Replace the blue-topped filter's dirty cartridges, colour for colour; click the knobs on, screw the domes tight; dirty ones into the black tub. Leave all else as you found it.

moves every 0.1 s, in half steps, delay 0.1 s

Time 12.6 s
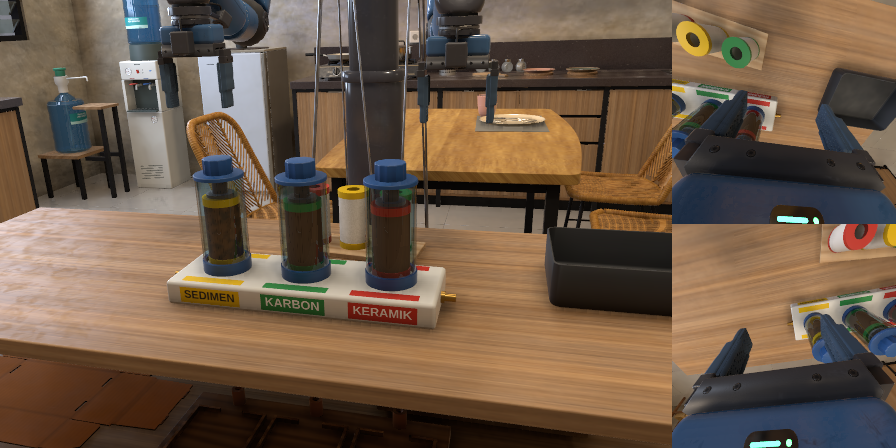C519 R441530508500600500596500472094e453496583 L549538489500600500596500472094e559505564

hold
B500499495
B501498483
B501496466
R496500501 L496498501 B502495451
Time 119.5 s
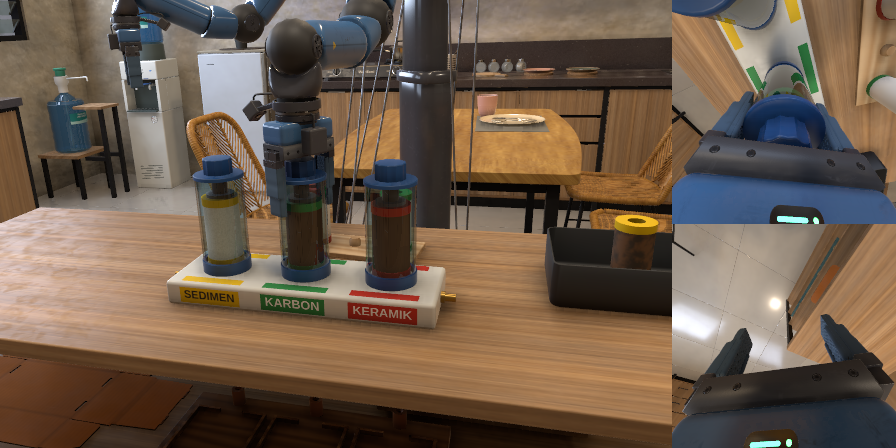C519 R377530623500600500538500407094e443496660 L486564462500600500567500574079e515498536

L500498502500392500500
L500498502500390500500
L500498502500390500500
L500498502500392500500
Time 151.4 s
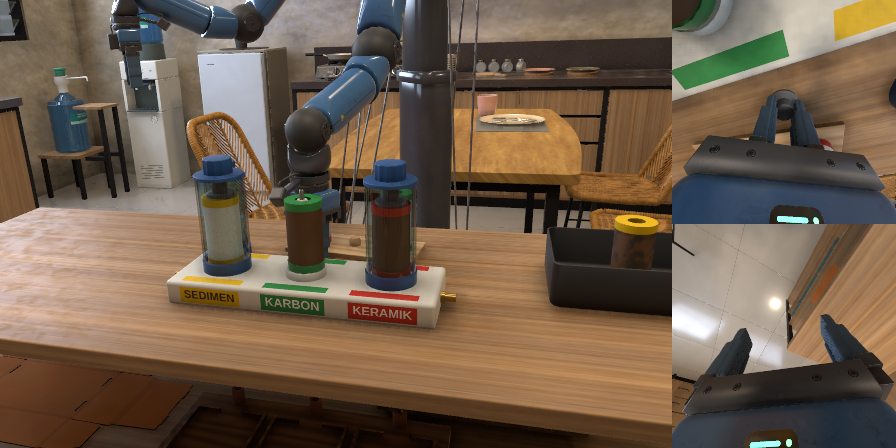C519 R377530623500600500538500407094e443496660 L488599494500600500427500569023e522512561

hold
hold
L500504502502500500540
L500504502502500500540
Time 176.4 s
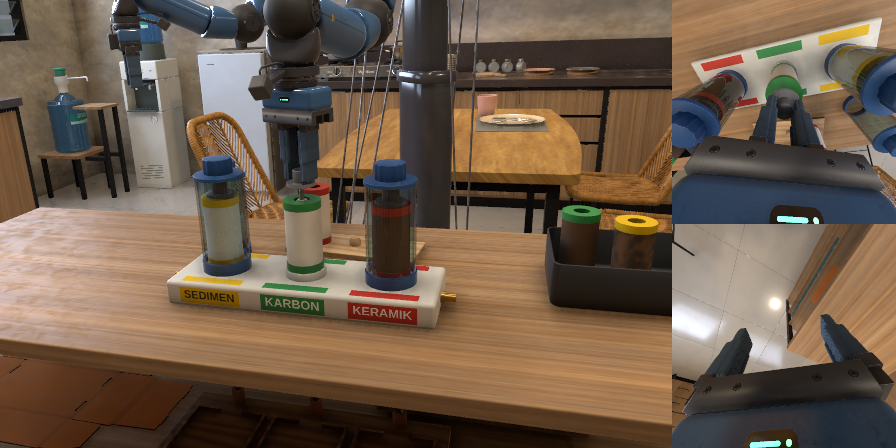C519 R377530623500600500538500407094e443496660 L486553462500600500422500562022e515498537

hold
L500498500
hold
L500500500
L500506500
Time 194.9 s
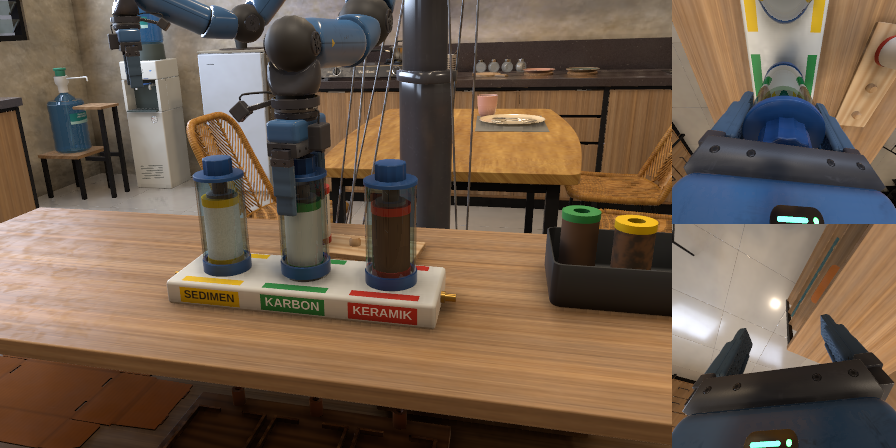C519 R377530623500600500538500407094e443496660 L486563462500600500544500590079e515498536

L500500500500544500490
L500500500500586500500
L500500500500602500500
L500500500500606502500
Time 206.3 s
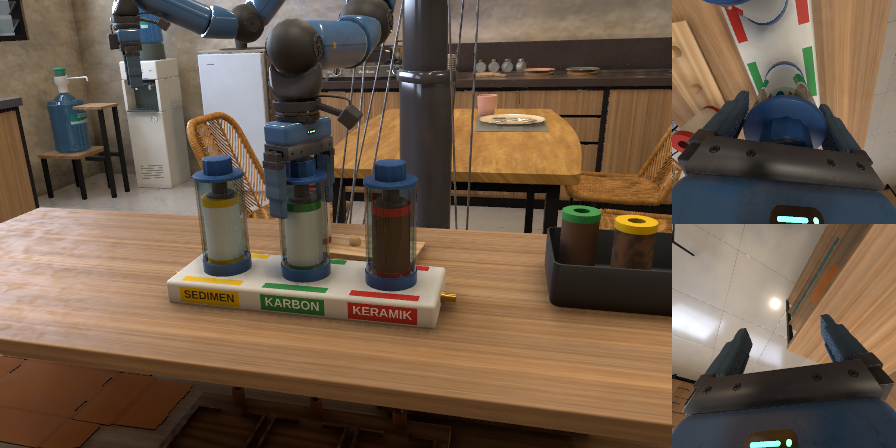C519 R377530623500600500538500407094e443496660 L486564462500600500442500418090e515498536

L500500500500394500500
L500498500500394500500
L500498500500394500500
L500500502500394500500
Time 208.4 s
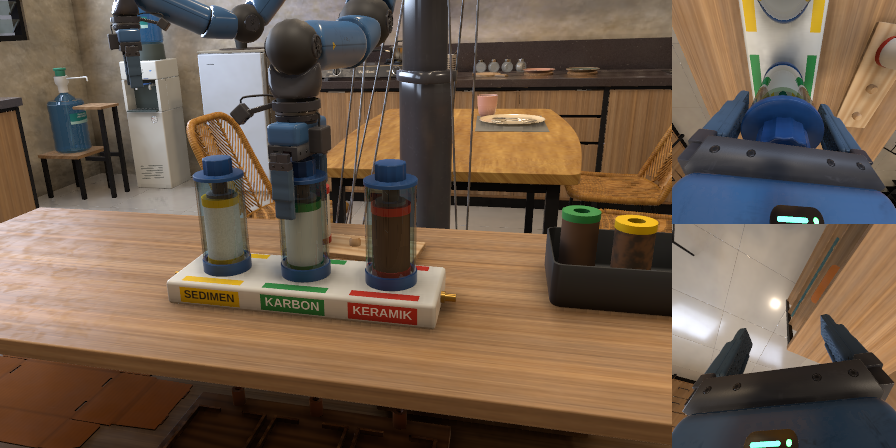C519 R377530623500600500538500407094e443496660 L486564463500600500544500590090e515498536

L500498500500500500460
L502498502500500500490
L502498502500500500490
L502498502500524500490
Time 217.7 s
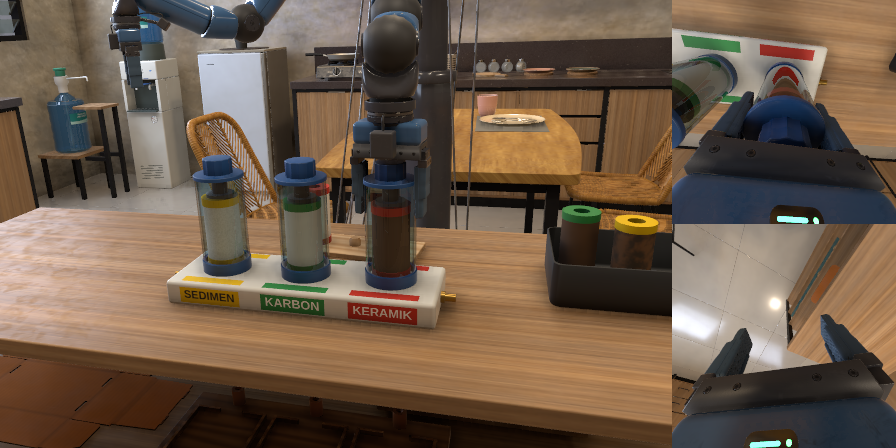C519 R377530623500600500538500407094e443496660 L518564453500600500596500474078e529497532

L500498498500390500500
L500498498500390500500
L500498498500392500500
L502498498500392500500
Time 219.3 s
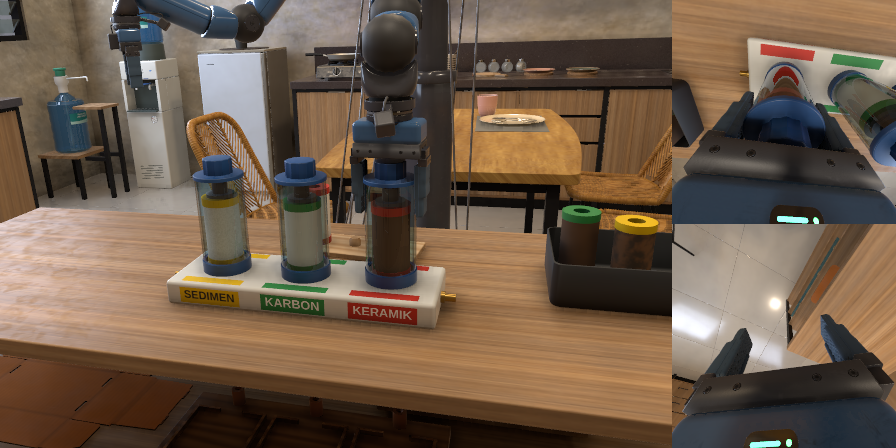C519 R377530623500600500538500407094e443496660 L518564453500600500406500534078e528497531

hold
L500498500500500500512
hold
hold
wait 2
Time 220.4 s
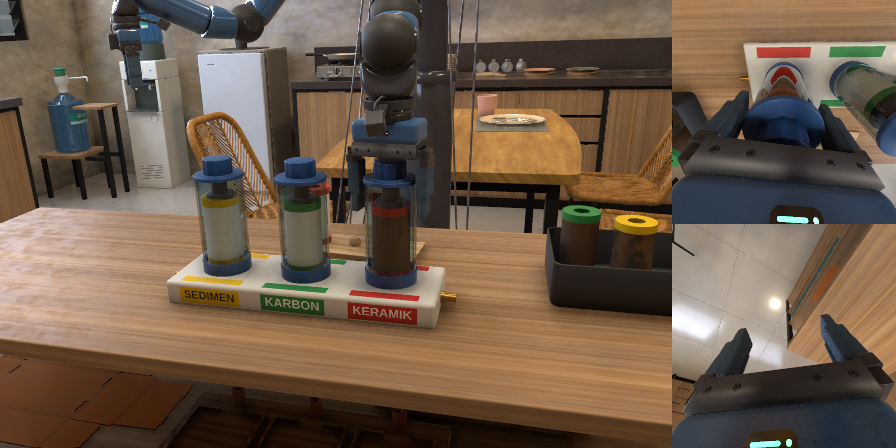C519 R377530623500600500538500407094e443496660 L518564453500600500416500554090e528497532

L502500500500606500500
L502500502500606500500
L500498500500608500500
L500498500500606500500
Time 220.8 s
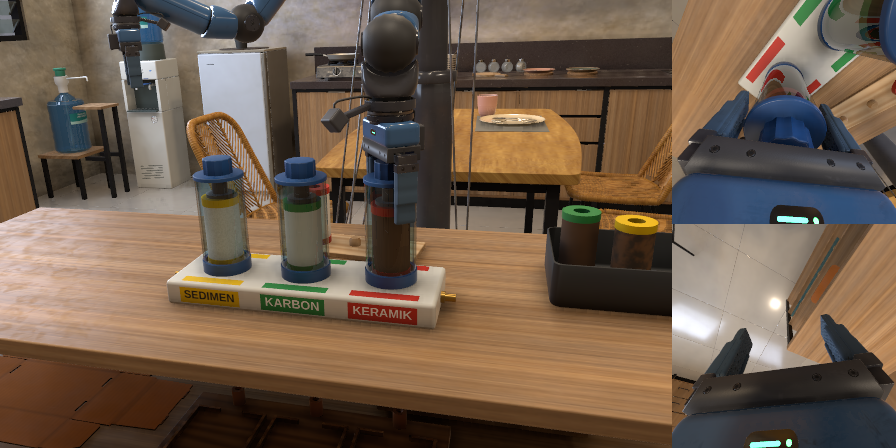C519 R377530623500600500538500407094e443496660 L518564453500600500480500598090e529497531

L500500500500606500500
L500500502500606500500
L500500500500606500500
L500500500500606500500
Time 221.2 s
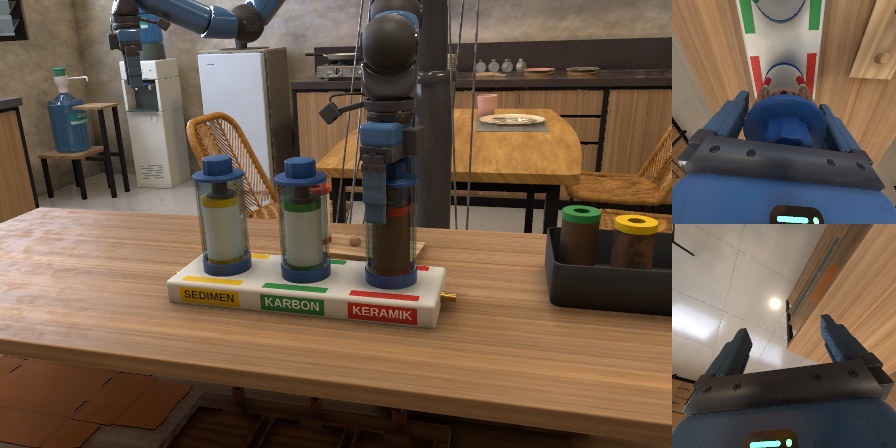C519 R377530623500600500538500407094e443496660 L518564453500600500558500582090e528497531

L500498500500606500500
L500498502500606500500
L500500502500606500500
L500500500500606500500
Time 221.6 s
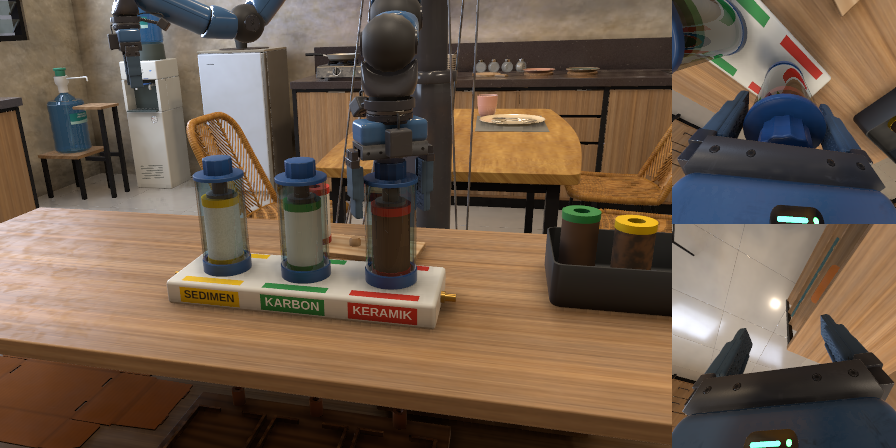C519 R377530623500600500538500407094e443496660 L518564453500600500599500515090e528497532

L500500500500608500500
L500498500500606500500
L500498500500606500500
L500500500500606500500
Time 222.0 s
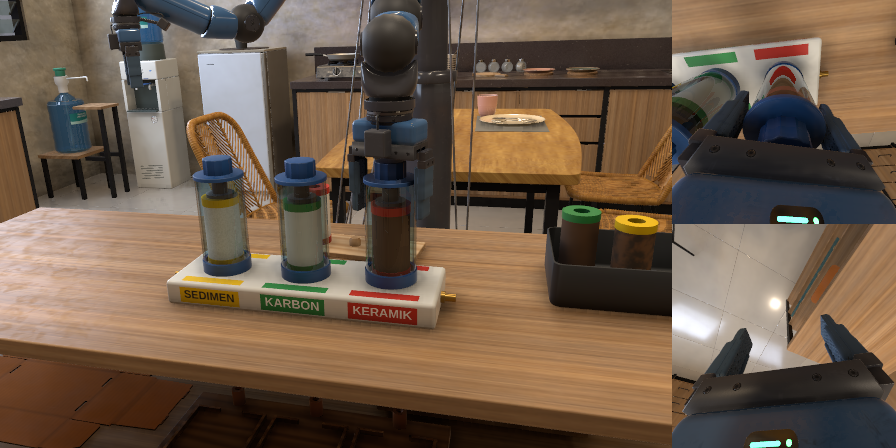C519 R377530623500600500538500407094e443496660 L518564453500600500579500438090e528497532

L500500500500606500500
L502498500500606500500
L502498500500582500500
L500500502500538500500
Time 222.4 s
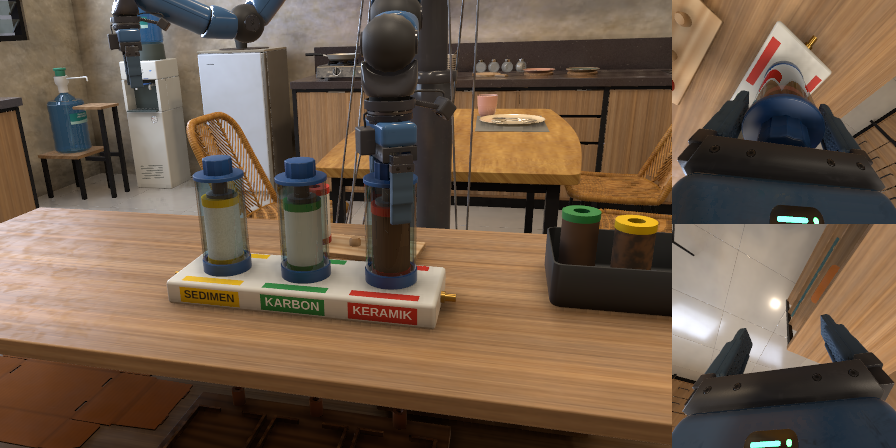C519 R377530623500600500538500407094e443496660 L518564452500600500510500400090e528497531

L500500502500510500500
hold
hold
L500500500500498500460
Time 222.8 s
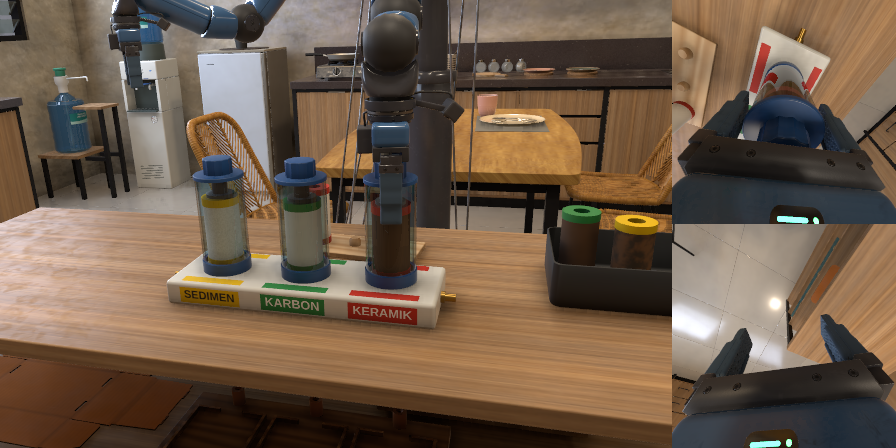C519 R377530623500600500538500407094e443496660 L518564453500600500492500400090e529497531

L500500500500500500460
L500498500500500500460
hold
L500500500500500500460
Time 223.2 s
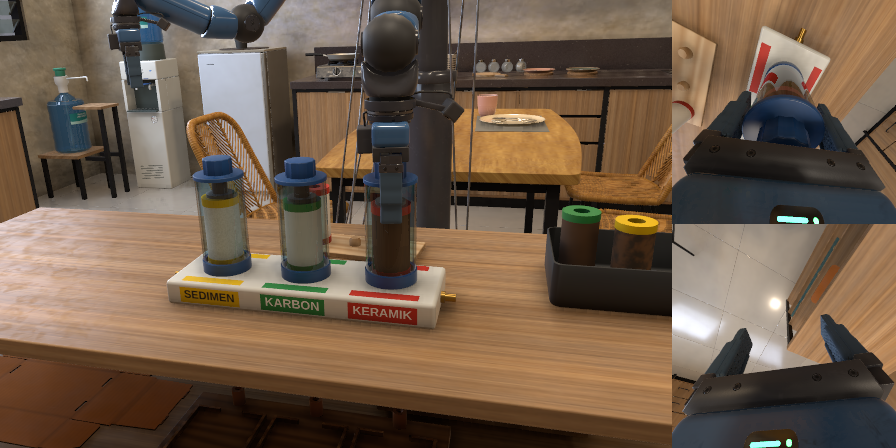C519 R377530623500600500538500407094e443496660 L518564453500600500492500400079e528497531

L500500498500500500490
L500500498500476500490
L500500500500432500490
L500500500500404500500
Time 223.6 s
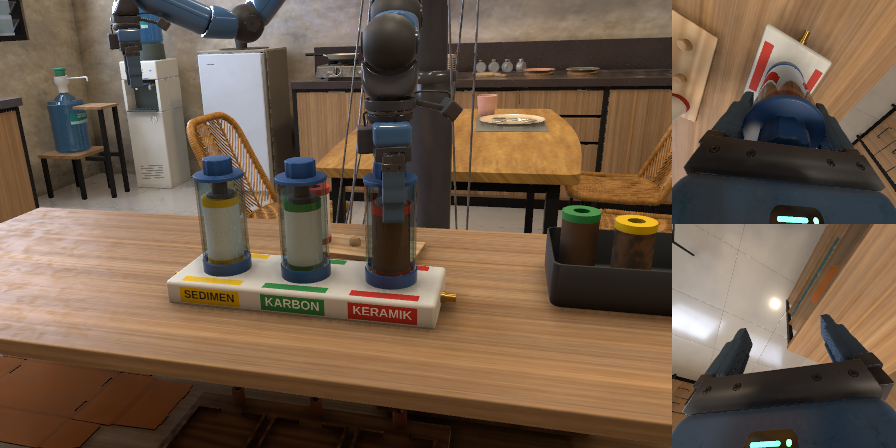C519 R377530623500600500538500407094e443496660 L518564453500600500506500400079e528497531

L500500500500394500500
L500500500500394500500
L500500500500394500500
L500500500500394500500
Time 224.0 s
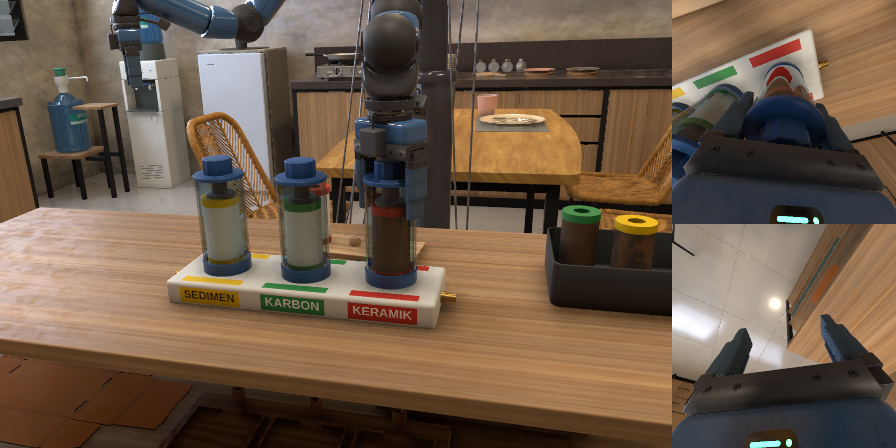C519 R377530623500600500538500407094e443496660 L518564453500600500576500435079e529497531

L500500500500394500500
L500500500500394500500
L500500500500394500500
L500500500500394500500
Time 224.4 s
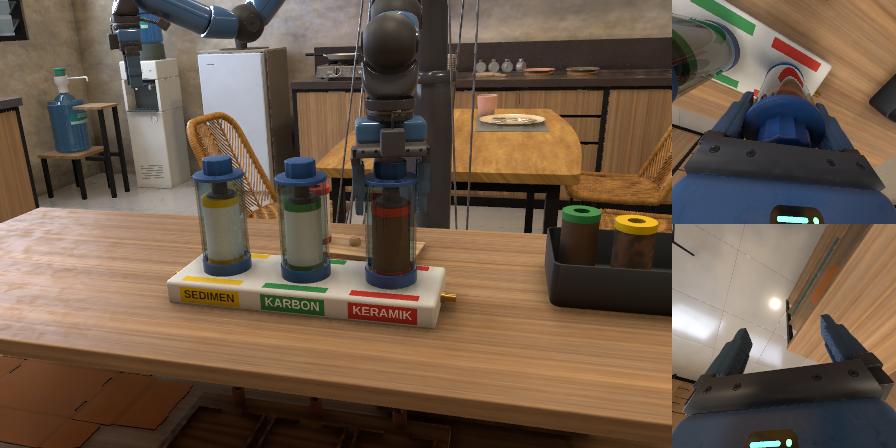C519 R377530623500600500538500407094e443496660 L518564453500600500600500510079e529497532

L500500500500392500500
L500500500500394500500
L500500500500394500500
L500498500500394500500
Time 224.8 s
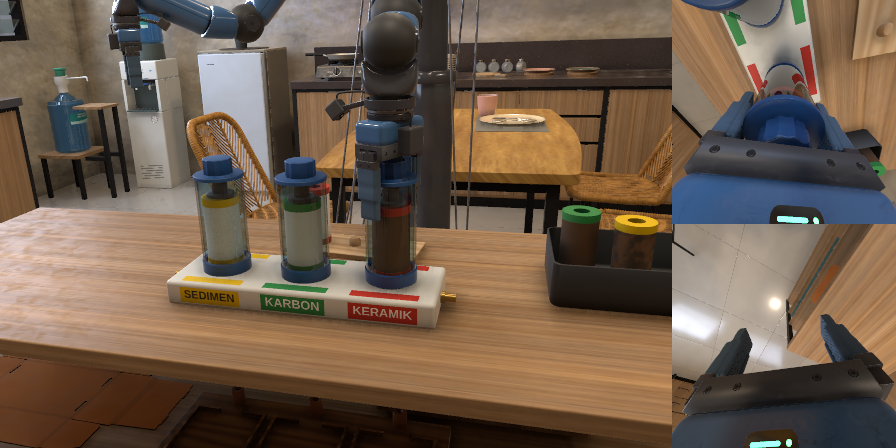C519 R377530623500600500538500407094e443496660 L518563453500600500561500579079e529497532

L500498500500394500500
L500500500500394500500
L500500500500394500500
L500500500500394500500
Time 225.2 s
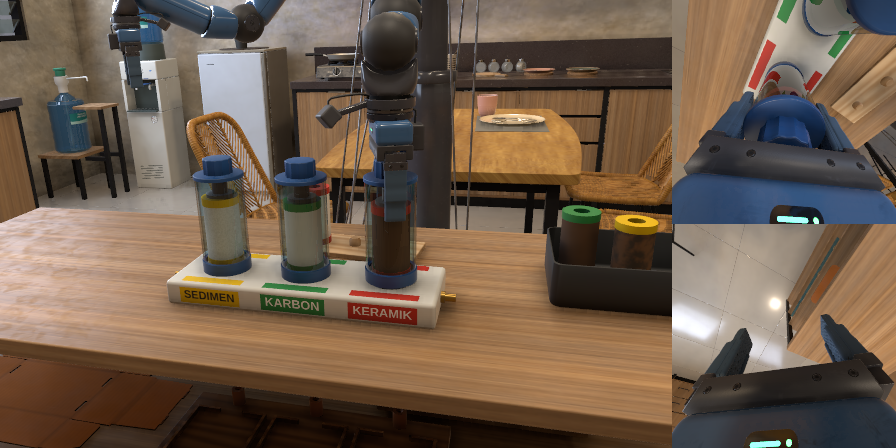C519 R377530623500600500538500407094e443496660 L518563453500600500485500599079e528497532

L500500500500394500500
L500500500500394502500
L500500500500392502500
L500500500500416502500
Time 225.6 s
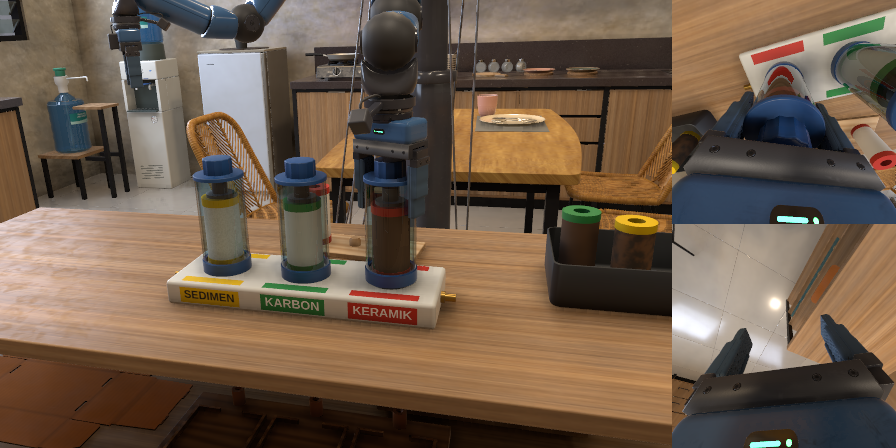C519 R377530623500600500538500407094e443496660 L518563453500600500418500557079e528497532

L500500500500462502500
hold
hold
L500500500500500502511
hold
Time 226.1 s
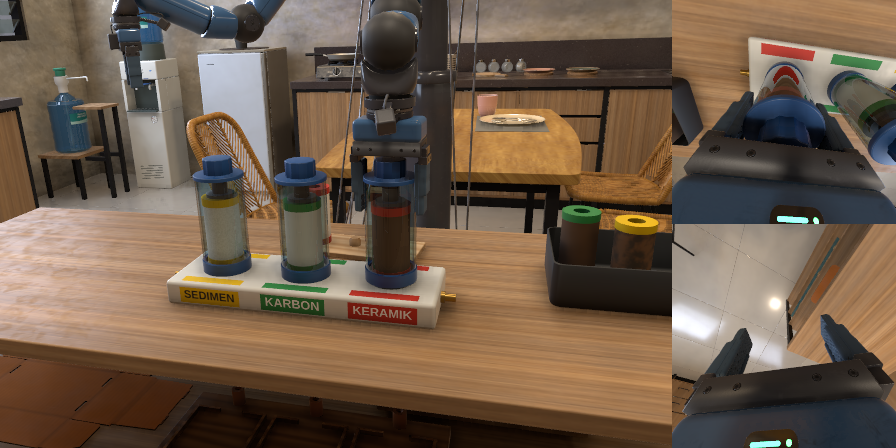C519 R377530623500600500538500407094e443496660 L518563453500600500406500533079e528497532

hold
hold
L500498500500506500500
L500498500500544500500
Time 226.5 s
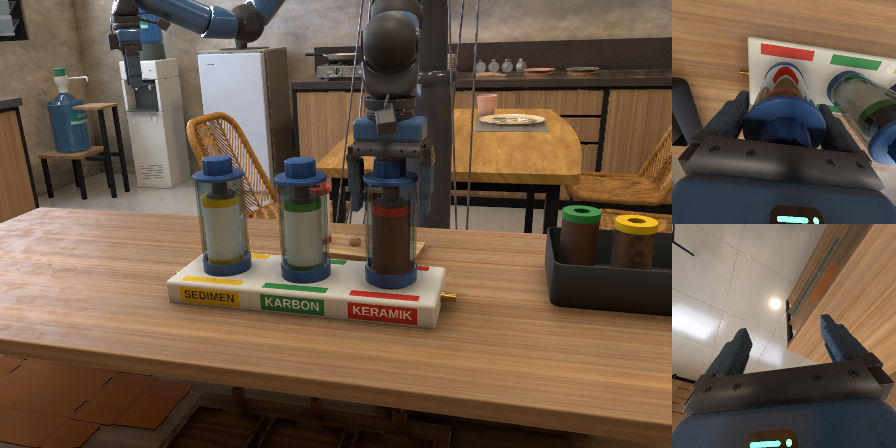C519 R377530623500600500538500407094e443496660 L518563453500600500406500534090e529497532

L500498500500586500500
L500500500500604500500
L500500500500606500500
L500500500500606500500
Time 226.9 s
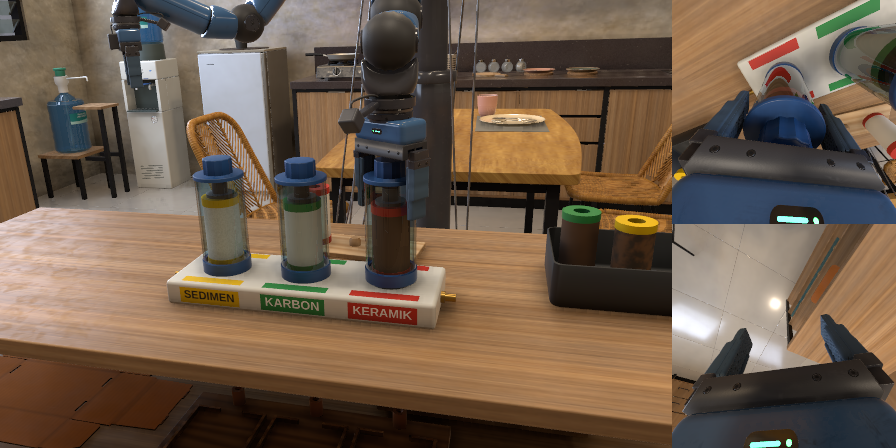C519 R377530623500600500538500407094e443496660 L518563453500600500444500583090e528497531

L500500500500606500500
L500500502500606500500
L500498502500606500500
L500498500500606500500
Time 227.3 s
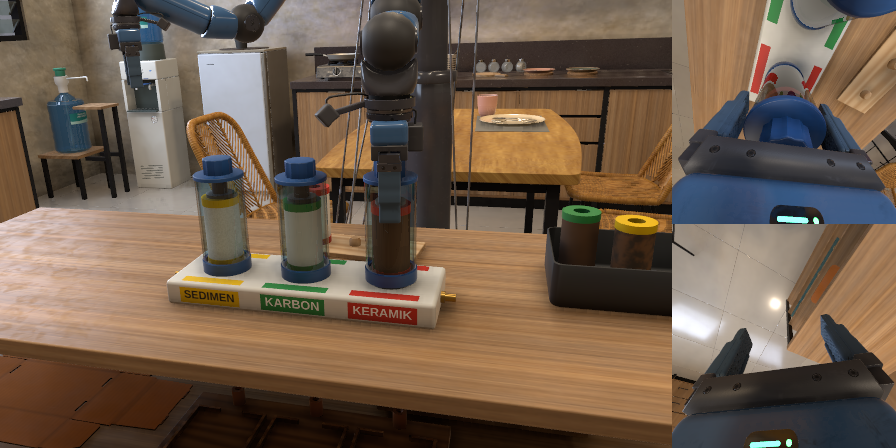C519 R377530623500600500538500407094e443496660 L518563453500600500521500598090e528497531

L500500500500606500500
L500500500500606500500
L500500500500606500500
L500498500500606500500
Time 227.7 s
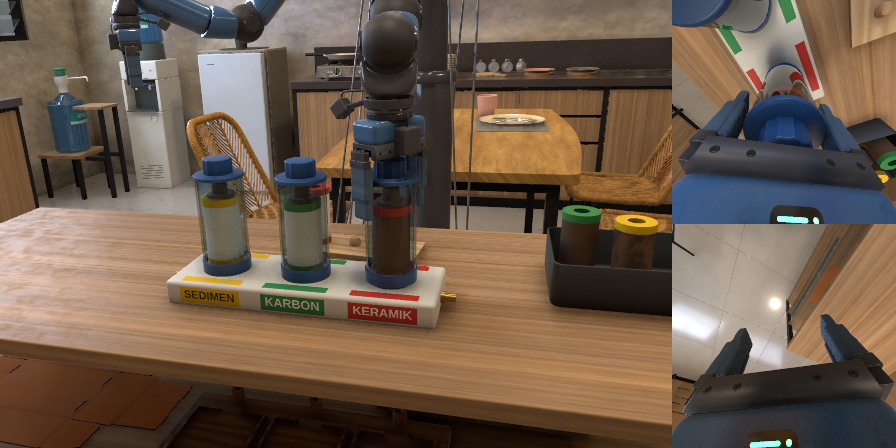C519 R377530623500600500538500407094e443496660 L518563453500600500585500552090e528497532

L502498502500606500500
L502500502500606500500
L500500500500606500500
L500498500500606500500
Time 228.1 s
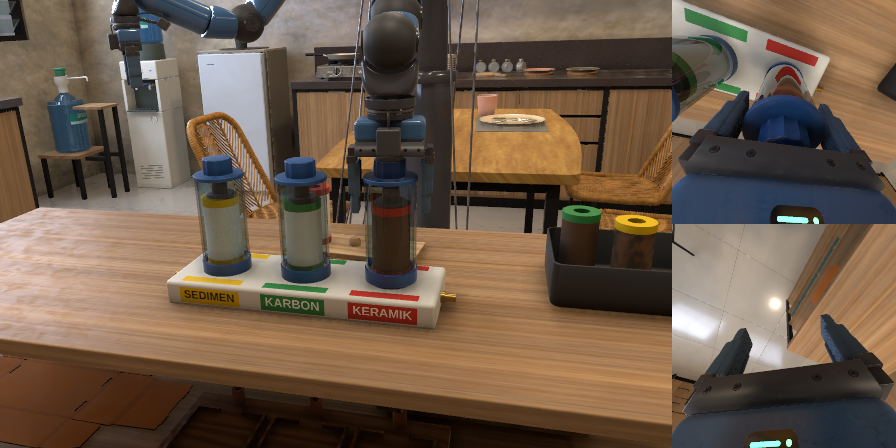C519 R377530623500600500538500407094e443496660 L518563453500600500597500474090e529497532

L500498500500606500500
L500500500500606500500
L500500500500606500500
L500500500500606500500
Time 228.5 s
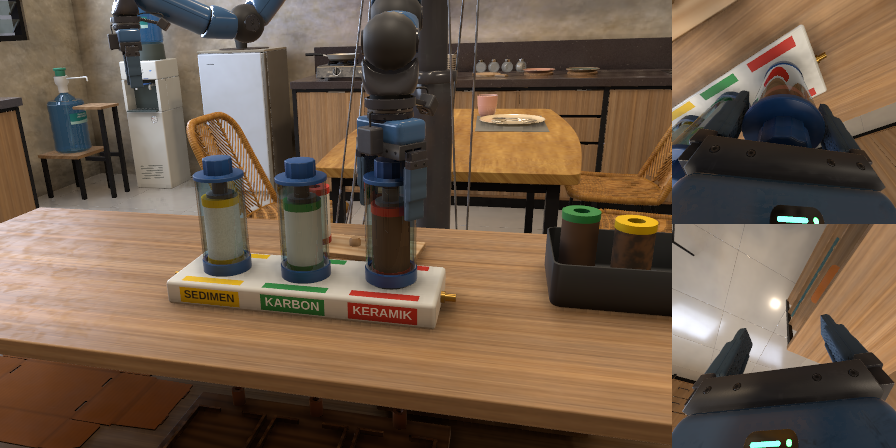C519 R377530623500600500538500407094e443496660 L518563452500600500548500412090e529497532

L500500500500598500500
L500500502500562500500
hold
hold
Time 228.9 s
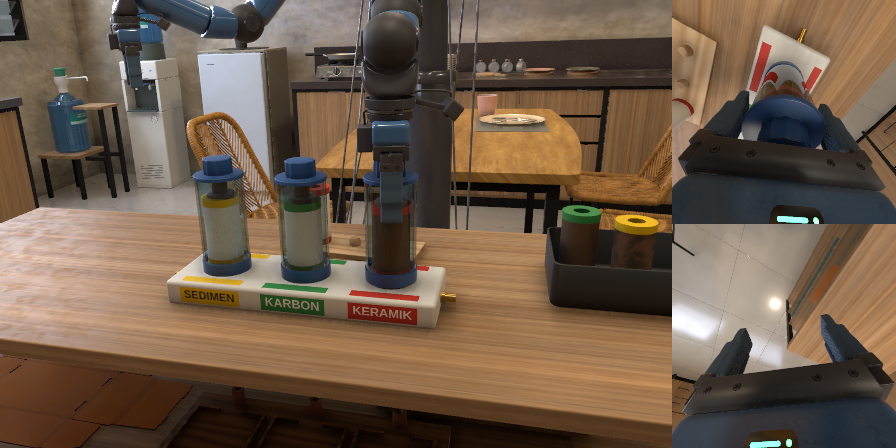C519 R377530623500600500538500407094e443496660 L518563453500600500492500400090e529497531

L500498500500500500500
hold
L500498500500500500460
L500500500500500500460
L500500500500500500460
hold
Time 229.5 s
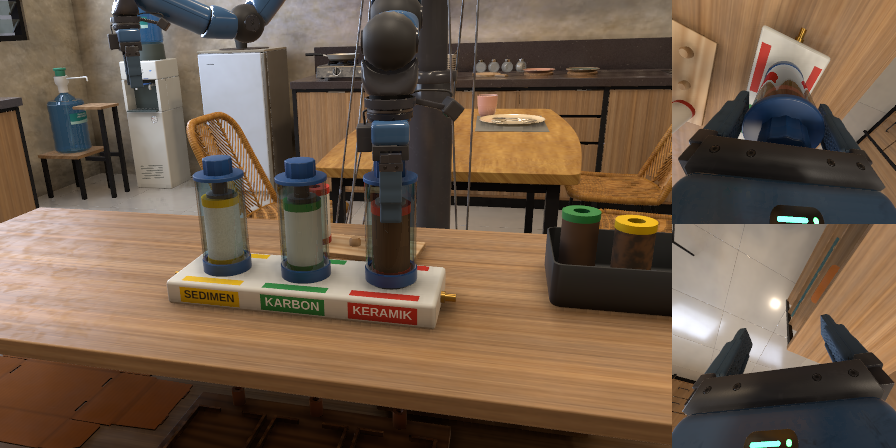C519 R377530623500600500538500407094e443496660 L518563453500600500492500400086e529497531

L502498500498500500460
L502498500498500500490
L502498500500492500490
L500498500500454500490
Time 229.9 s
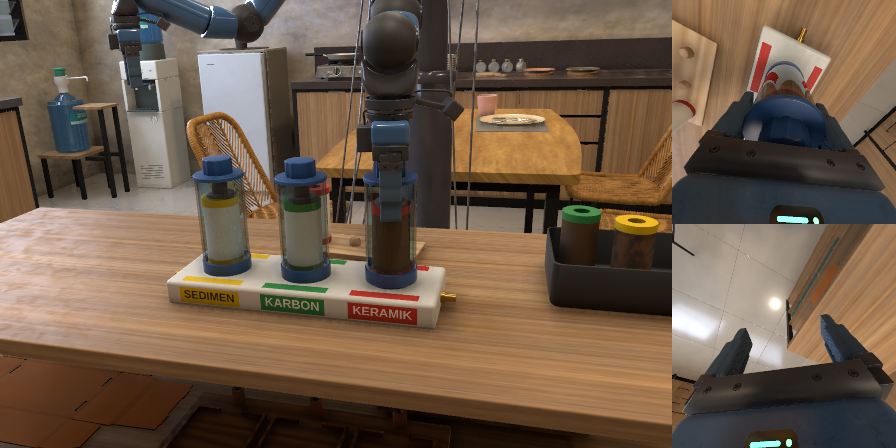C519 R377530623500600500538500407094e443496660 L518563453500600501493501400079e529497531

L500498500500414500500
L502498500500398498500
L502498500500396498500
L502498500500394498500
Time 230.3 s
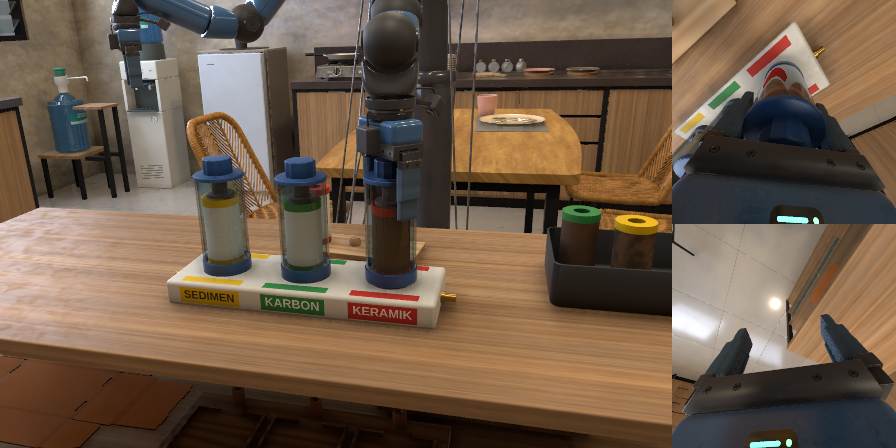C519 R377530623500600500538500407094e443496660 L518563453499600500553501415079e529497532

L502498500500394498500
L500498500500394498500
L500498500500394500500
L500498500502394500500
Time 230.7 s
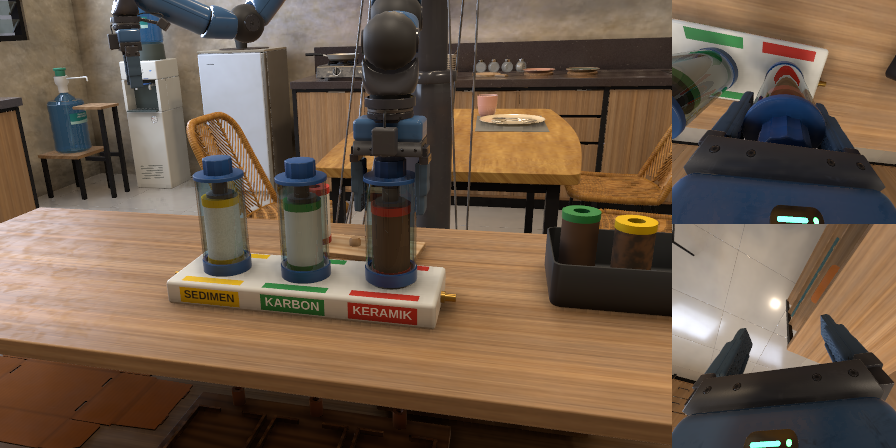C519 R377530623500600500538500407094e443496660 L518563453499600500598501480079e529497532

L500498500502394500500
L500498500502394500500
L500498500502394500500
L500498500502392500500
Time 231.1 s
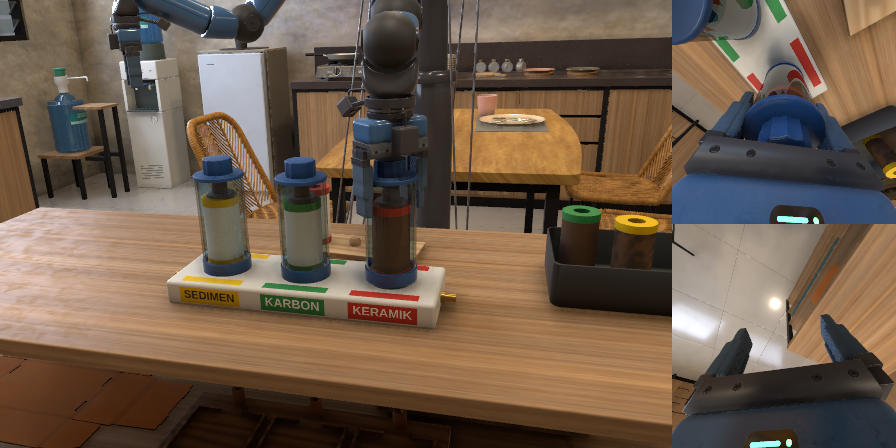C519 R377530623500600500538500407094e443496660 L518563453500600499582500557079e529497532

L500498500502392500500
L500498500502394500500
L500498500502394502500
L500498500500394502500
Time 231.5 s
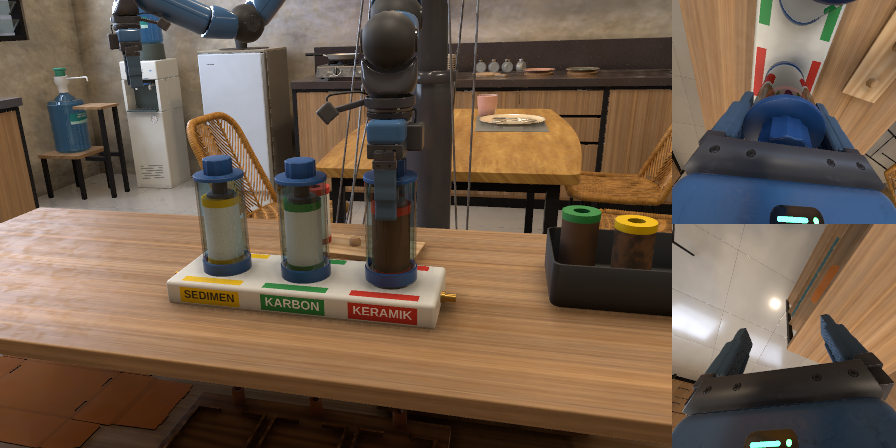C519 R377530623500600500538500407094e443496660 L518563453500600499515500599079e528497532

L500498500500394502500
L500498500500394502500
L498498500500394502500
L498498498500394502500
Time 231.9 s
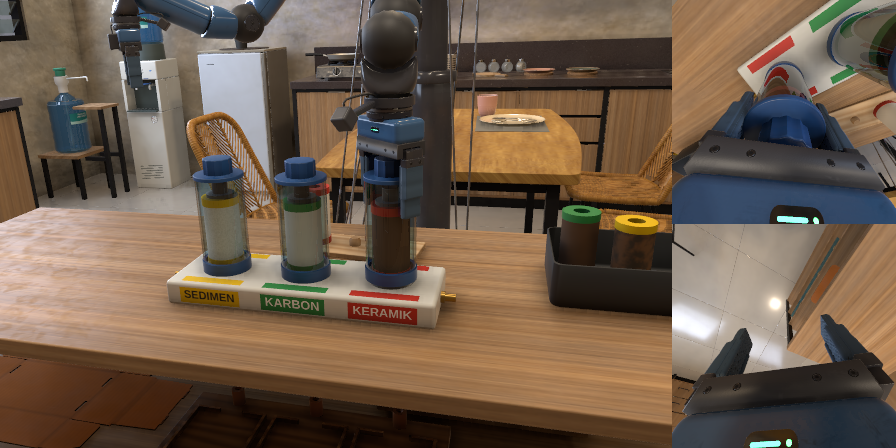C519 R377530623500600500538500407094e443496660 L518563453501600500439500579079e528497532

L500498498500402502500
L500498498500438502500
hold
hold
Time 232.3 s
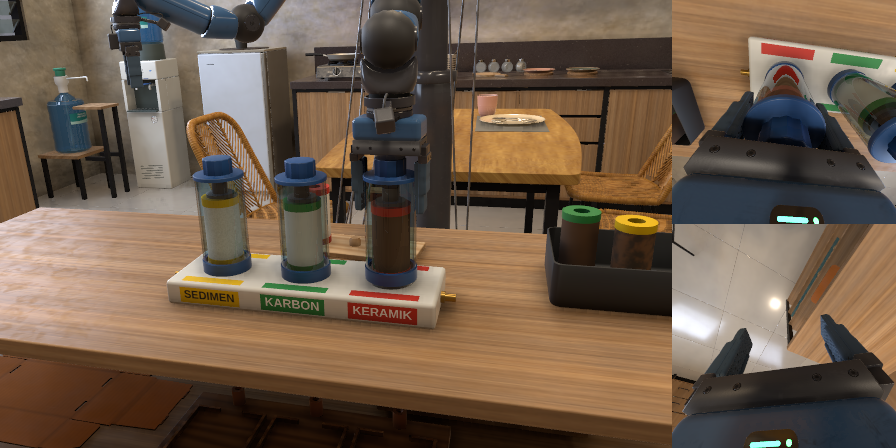C519 R377530623500600500538500407094e443496660 L518563453501600500406500533079e528497532

hold
L500498498500500502511
hold
hold
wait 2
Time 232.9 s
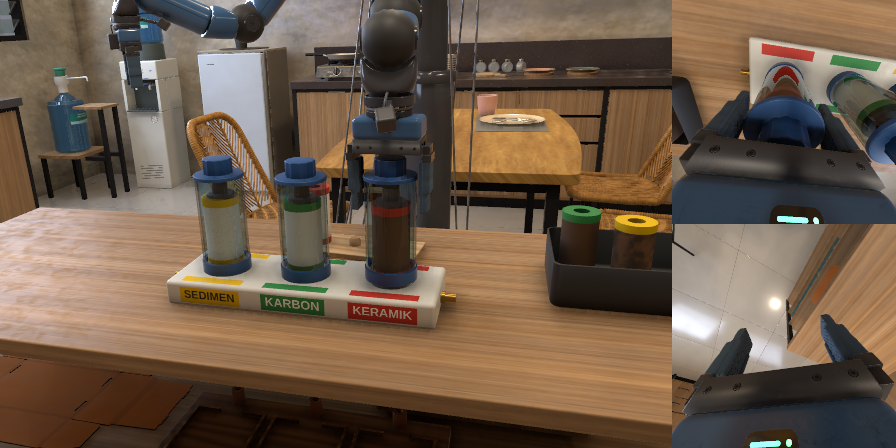C519 R377530623500600500538500407094e443496660 L518562452500600500405500533090e528497531

L500502502
L500500502500524500500
L500500502500568500500
L500500502500596500500
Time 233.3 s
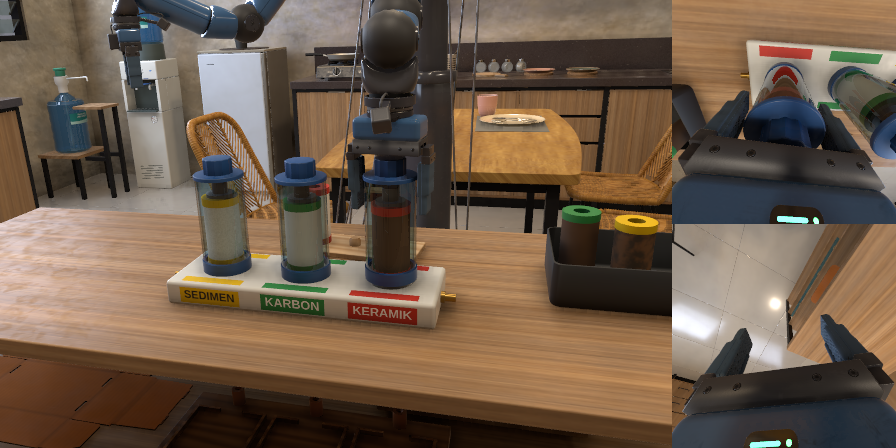C519 R377530623500600500538500407094e443496660 L518563452500600500411500546090e528497531

L500500500500604500500
L500500500500606500500
L500500500500606500500
L500500502500608500500
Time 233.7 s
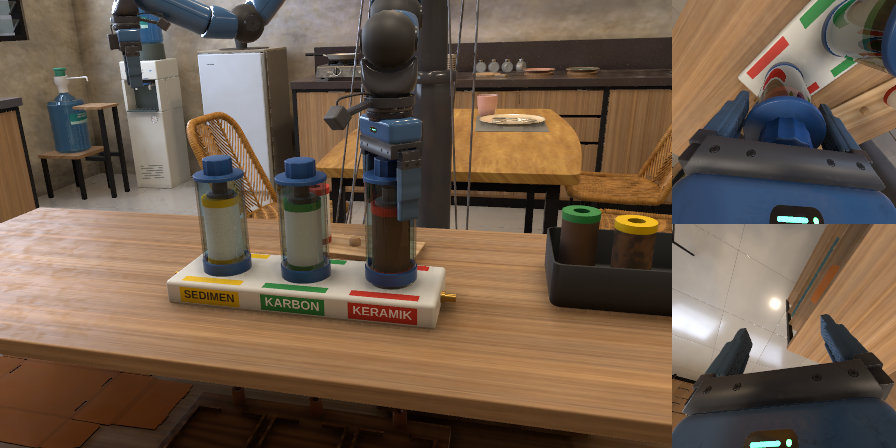C519 R377530623500600500538500407094e443496660 L518563452500600500470500596090e528497531

L500498502500608500500
L500498500500606502500
L500498500500606502500
L502500500500606500500
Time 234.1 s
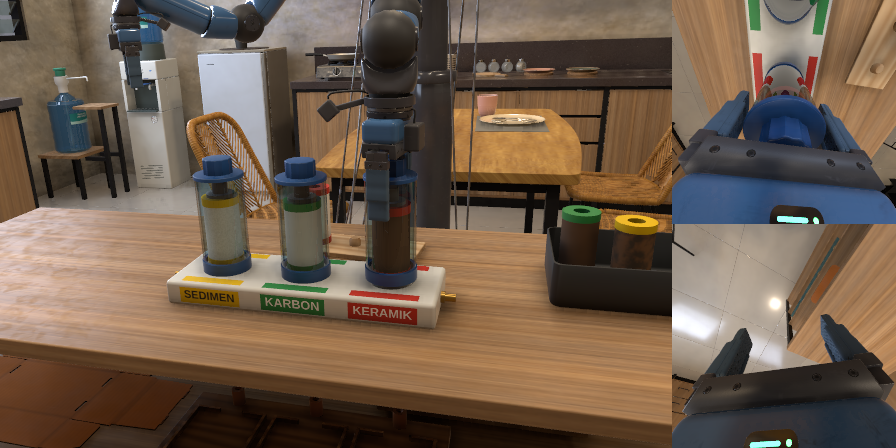C519 R377530623500600500538500407094e443496660 L518563453500600500549500587090e528497532

L500500500500606500500
L500498500500606500500
L500498500500606500500
L500500502500606500500
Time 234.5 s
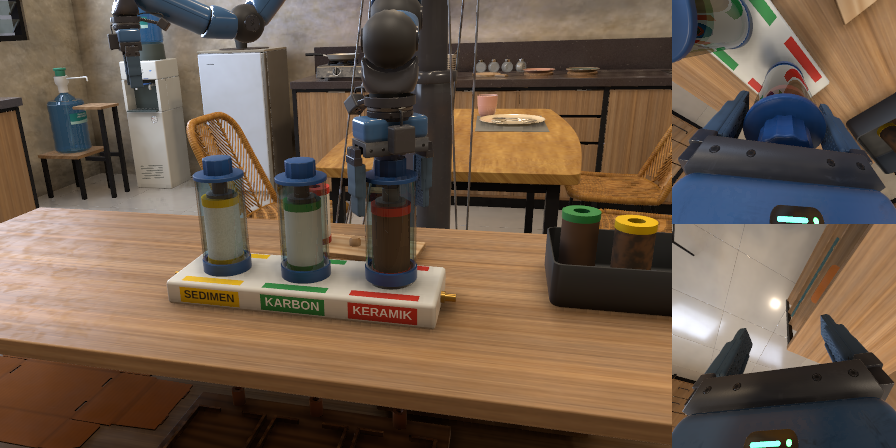C519 R377530623500600500538500407094e443496660 L518563452500600500597500525090e529497531

L500500500500606500500
L500500500500606500500
L500498500500606500500
L500500502500606500500
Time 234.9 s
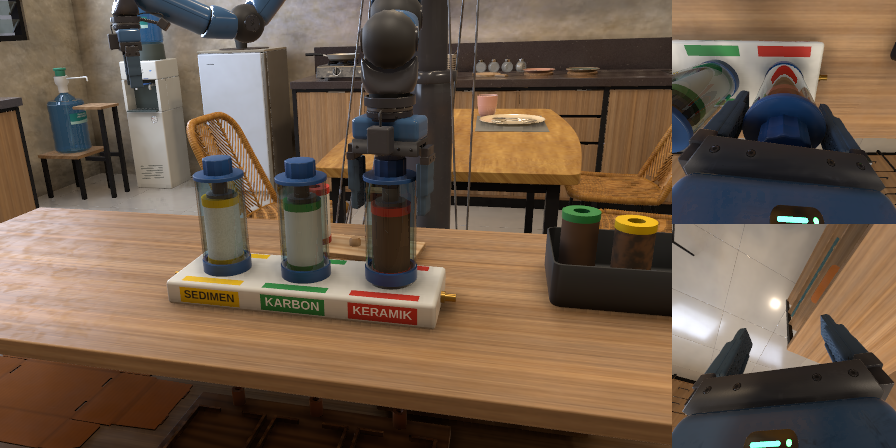C519 R377530623500600500538500407094e443496660 L518563452500600500585500447090e528497531

L500500500500606500500
L500500500500608500500
L500498500500608500500
L500500502500582500500
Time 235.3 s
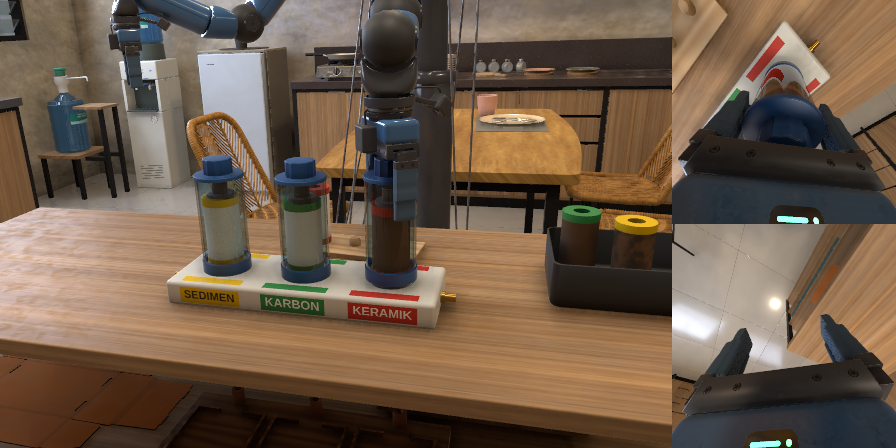C519 R377530623500600500538500407094e443496660 L518563453500600500519500402090e528497531

L500500500500538500500
hold
L502498500
hold
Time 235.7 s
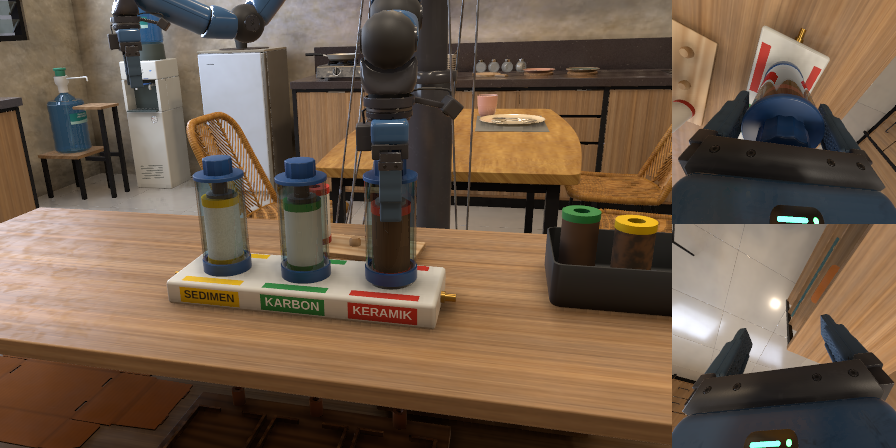C519 R377530623500600500538500407094e443496660 L518563452500600500492500400090e528497531

L500500502500500500460
L500500502500500500460
L500498500500500500460
hold
L500500500498500500460
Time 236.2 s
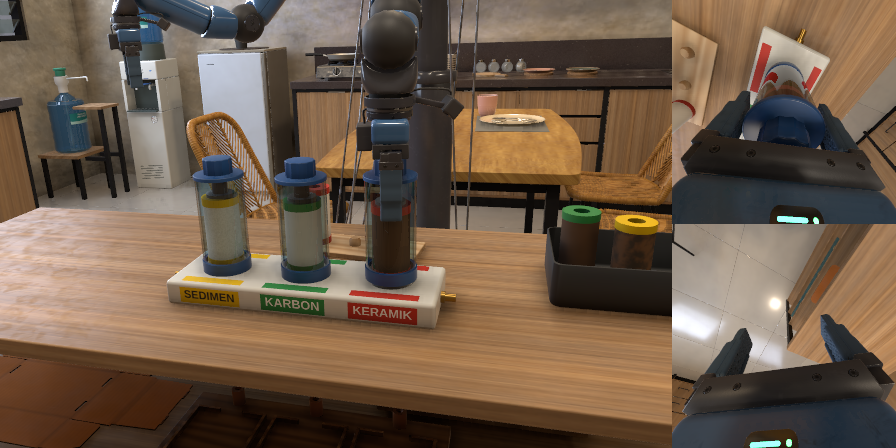C519 R377530623500600500538500407094e443496660 L518563453500600500492500400080e528497531

L500500498498500500490
L500500498498476500490
L500498498498432500490
L500498498498404500500
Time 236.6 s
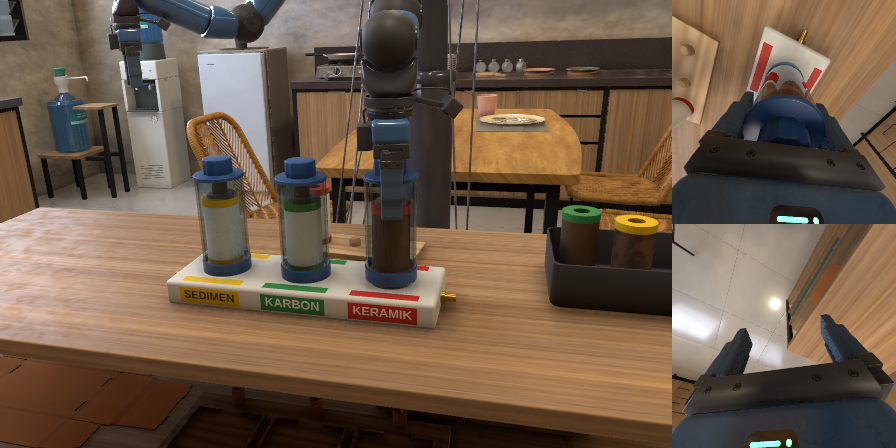C519 R377530623500600500538500407094e443496660 L518563453500600501500501400079e528497531

L500498498498396500500
L500498498498394500500
L500498498498394500500
L500498498500392500500
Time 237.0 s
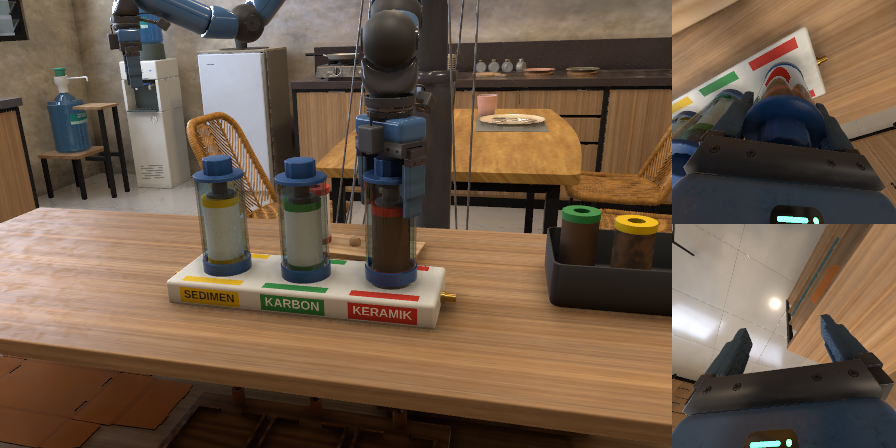C519 R377530623500600500538500407094e443496660 L518563453500600501569501427079e529497531

L500498500500394500500
L500498500500394498500
L500498500500394498500
L500498500500394498500
